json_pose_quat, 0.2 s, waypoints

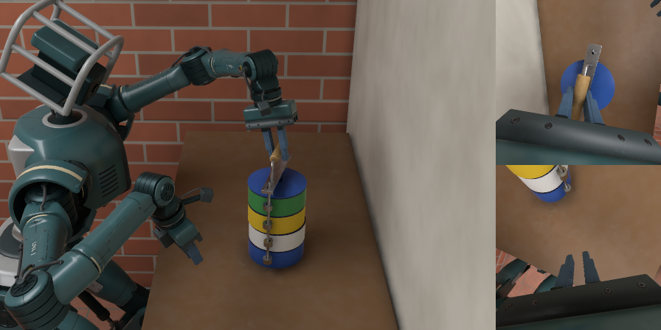R 344 -247 919, 30 22 -93, 59 -81 0, 18. L 525 -57 1060, 21 -20 -96, -93 25 -26, 19. Base. Camera 490 -1352 1775, -2 87 -50, 100 3 0
{"right": {"position": [0.344, -0.247, 0.919], "rotation": [0.060, -0.934, -0.303, -0.181], "gripper": 0.018}, "left": {"position": [0.525, -0.057, 1.060], "rotation": [0.024, -0.593, 0.791, -0.146], "gripper": 0.019}, "base": [0.000, 0.000, 0.000]}

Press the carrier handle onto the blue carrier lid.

{"right": {"position": [0.344, -0.246, 0.919]}, "left": {"position": [0.524, -0.056, 1.042], "gripper": 0.000}, "base": [-0.001, 0.000, 0.000]}
